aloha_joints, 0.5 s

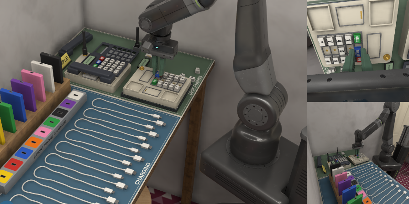R joints -15 23 104 0 53 -97, 442 34 66, 0 0 -100, 93 37 0, 12. Torso joints 373. Base. Camera -466 1027 1013, 53 -57 -63, -71 -70 3
[-0.257, 0.398, 1.822, 0.003, 0.918, -1.696, 0.11, 0.373, 0.000, 0.000, 0.000]

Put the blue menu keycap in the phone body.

[-0.257, 0.425, 1.829, 0.004, 0.888, -1.693, 0.08, 0.373, 0.000, 0.000, 0.000]
